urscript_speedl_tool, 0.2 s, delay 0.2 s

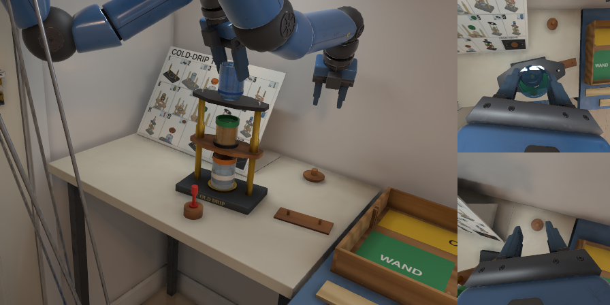R 277 308 1069, 9 88 46, 98 0 -19, 48. L 28 229 967, 28 93 25, 66 0 -75, 57. Base. Camera 540, 3 40 91, 100 -8 0

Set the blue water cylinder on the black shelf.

speedl(in_tool([0.000, 0.000, 0.000, 0.00, 0.00, 0.00]), a=5) # right
rq_move(125) # right
speedl(in_tool([-0.013, 0.001, 0.024, 0.00, 0.00, 0.00]), a=5) # left
rq_move(128) # left
set_base([0.000, 0.000, 0.00])
